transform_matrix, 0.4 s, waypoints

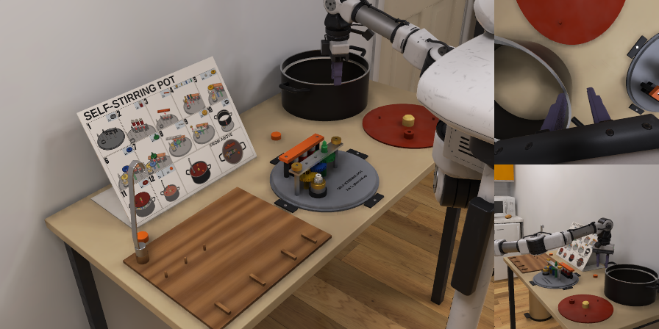R 831 -277 152, -1 1 -100, -79 61 1, 36. Base. Camera -193 831 835, 67 -50 -54, -63 -78 -6
matrix: -0.610 -0.792 -0.007 0.831 -0.792 0.610 0.011 -0.277 -0.004 0.012 -1.000 0.152; gripper: 0.036
base: 0.000 0.000 0.000

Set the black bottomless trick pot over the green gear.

matrix: -0.502 -0.865 0.001 0.844 -0.865 0.502 0.010 -0.300 -0.009 0.004 -1.000 0.145
